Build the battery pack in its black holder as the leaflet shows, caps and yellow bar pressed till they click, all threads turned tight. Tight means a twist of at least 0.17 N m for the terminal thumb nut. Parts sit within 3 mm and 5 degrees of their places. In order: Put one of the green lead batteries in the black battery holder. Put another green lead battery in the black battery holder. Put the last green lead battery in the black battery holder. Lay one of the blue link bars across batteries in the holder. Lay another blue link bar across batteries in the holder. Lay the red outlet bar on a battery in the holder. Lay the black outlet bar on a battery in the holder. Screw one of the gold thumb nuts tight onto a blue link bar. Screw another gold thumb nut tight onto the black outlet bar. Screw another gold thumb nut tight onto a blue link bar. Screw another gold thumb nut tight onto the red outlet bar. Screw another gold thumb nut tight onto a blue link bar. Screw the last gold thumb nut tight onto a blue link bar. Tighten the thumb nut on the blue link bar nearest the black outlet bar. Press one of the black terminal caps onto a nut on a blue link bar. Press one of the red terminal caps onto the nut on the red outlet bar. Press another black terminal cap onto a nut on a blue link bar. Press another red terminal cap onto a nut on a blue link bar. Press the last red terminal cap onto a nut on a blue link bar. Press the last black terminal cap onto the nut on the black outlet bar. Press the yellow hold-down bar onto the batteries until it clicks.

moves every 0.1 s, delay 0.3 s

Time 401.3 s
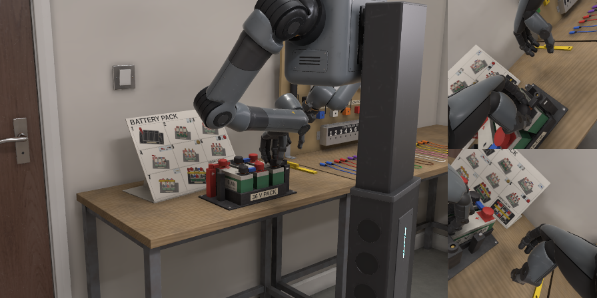C512 R560596708500600500421500561044t517516624i526577625m506577625r485577621e645487702 L543604670500600500538500407022t516474623i525437625m506433624r486441621e493545579

hold
hold
hold
hold
hold
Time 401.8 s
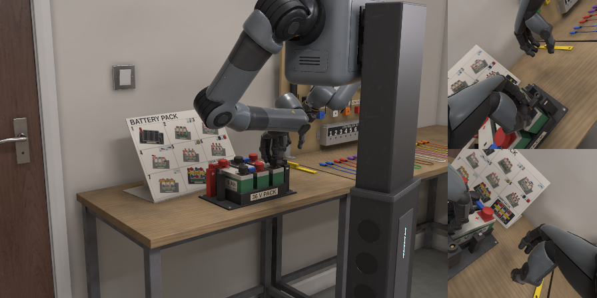C512 R560596708500600500421500561044t517516624i526577625m506577625r485577621e645487702 L543603670500600500538500408022t516474623i525437625m506433624r486441621e493545579

L500502500
L500504500
L500505500
L499507500
L499508500
L499509500
hold
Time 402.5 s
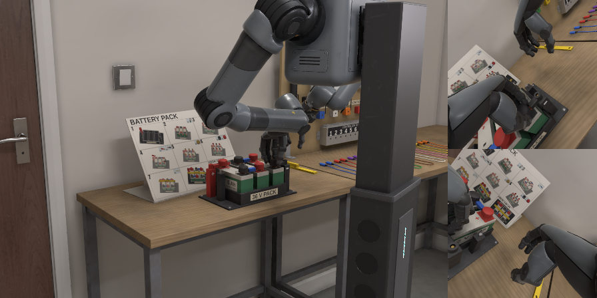C512 R560596708500600500421500561044t517516624i526577625m506577625r485577621e645487702 L543604670500600500538500408022t516474623i525437625m506433624r486441621e494545579

L499500500
hold
hold
hold
hold
